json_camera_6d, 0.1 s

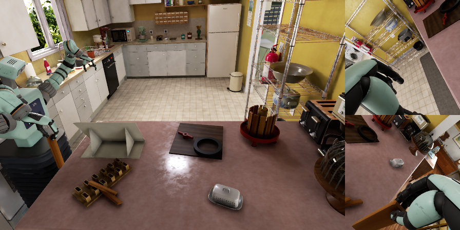R -472 85 785, 5 87 49, 100 -5 -3, 5, tips 13 32 104, 20 50 105, 6 50 105. L -603 -335 1500, 5 86 50, -97 16 -17, 39, tips 13 -4 105, 13 -75 105, 5 -36 62. Base. Camera 879, -5 -87 -50
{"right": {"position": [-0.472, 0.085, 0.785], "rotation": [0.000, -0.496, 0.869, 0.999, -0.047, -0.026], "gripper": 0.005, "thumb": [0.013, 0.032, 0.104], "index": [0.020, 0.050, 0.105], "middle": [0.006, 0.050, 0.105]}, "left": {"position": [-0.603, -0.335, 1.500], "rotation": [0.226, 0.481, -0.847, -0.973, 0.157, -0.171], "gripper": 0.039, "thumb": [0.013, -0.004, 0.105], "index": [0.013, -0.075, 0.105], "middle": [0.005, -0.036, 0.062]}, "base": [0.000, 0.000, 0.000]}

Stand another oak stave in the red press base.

{"right": {"position": [-0.471, 0.084, 0.786], "rotation": [-0.001, -0.495, 0.869, 0.999, -0.047, -0.026], "gripper": 0.000, "thumb": [0.014, 0.047, 0.098], "index": [0.019, 0.042, 0.102], "middle": [0.005, 0.042, 0.101]}, "left": {"position": [-0.603, -0.335, 1.501], "rotation": [0.226, 0.482, -0.847, -0.973, 0.157, -0.170], "gripper": 0.039, "thumb": [0.013, -0.004, 0.105], "index": [0.013, -0.075, 0.105], "middle": [0.005, -0.037, 0.062]}, "base": [-0.001, 0.037, -0.001]}
